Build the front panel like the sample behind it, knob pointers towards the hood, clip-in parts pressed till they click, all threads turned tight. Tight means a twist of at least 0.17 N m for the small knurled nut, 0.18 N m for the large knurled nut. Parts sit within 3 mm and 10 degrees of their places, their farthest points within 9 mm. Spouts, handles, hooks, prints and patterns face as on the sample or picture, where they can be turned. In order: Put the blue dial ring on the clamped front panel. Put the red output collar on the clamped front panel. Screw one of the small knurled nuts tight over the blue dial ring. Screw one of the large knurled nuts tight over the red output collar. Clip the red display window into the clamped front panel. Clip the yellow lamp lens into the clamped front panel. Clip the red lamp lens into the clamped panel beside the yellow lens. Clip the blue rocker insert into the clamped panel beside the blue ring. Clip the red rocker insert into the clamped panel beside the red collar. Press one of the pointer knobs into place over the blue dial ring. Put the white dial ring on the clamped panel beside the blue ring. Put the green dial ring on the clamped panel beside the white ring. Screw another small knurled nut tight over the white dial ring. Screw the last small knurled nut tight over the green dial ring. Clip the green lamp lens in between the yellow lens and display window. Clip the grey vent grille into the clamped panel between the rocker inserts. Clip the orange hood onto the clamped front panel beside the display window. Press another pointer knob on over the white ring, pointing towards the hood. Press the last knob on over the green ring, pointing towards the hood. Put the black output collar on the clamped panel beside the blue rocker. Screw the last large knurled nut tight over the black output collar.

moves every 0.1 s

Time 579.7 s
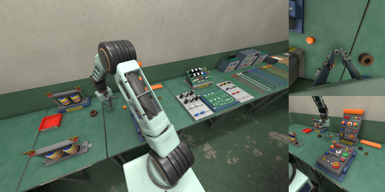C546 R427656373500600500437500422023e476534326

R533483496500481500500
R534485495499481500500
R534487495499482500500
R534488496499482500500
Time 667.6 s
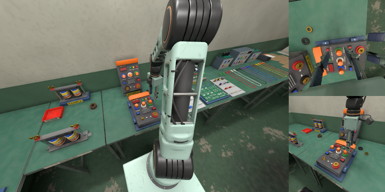C546 R514633384500600500548500412059e519512313

B486500500
hold
hold
hold
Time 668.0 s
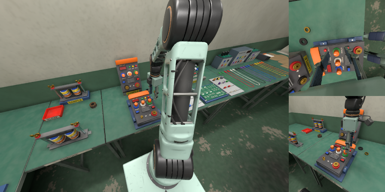C546 R514633383500600500548500412059e519512312

hold
hold
R504495505500502500500
R509491512500505500500
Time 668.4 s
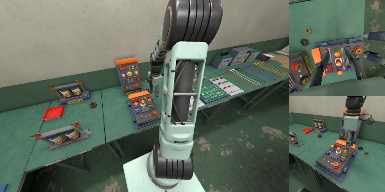C546 R515631385500600500546500411059e519512313

R509496528500509500500
R506504544500513500500
R501512552500515500500
R497517552500515500500
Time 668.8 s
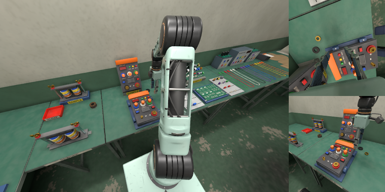C546 R517634404500600499527499404059e519520325

R493520551500515500500
R490524550501515500500
R488527547501515499500
R485529544501515499500
